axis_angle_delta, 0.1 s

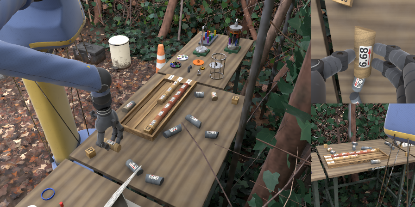R 369 -580 100, 1 0 -100, 55 83 0, 28, tips 0 -24 176, 15 26 178, -15 26 178. Base. Camera 604 -1410 953, -3 79 -61, 100 1 -4

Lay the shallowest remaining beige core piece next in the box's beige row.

position: 3.1 5.4 1.6; rotation: 0.00 0.04 1.00 11.7; gripper: 1.3; thumb: 0.0 2.6 -1.1; index: 0.0 -2.1 -0.7; middle: 0.0 -2.1 -0.7
